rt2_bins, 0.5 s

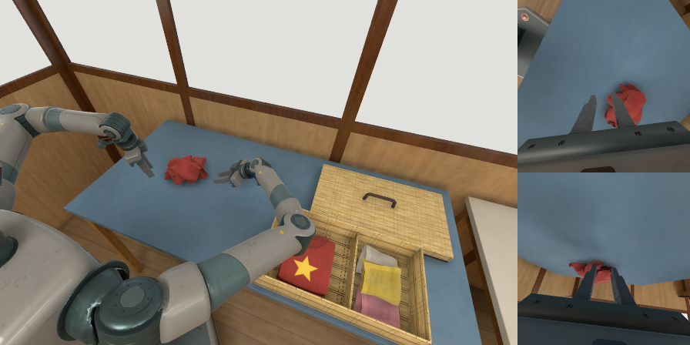R 685 -26 841, 1 82 -58, -100 0 0, 34. L 533 208 942, 17 0 -99, 70 70 12, 36. Base. Camera 64 -476 1658, 64 26 -72, 38 -93 1

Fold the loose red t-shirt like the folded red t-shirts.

0 131 162 116 107 128 128 199 128 128 128 128 128 128 184 128 128 128
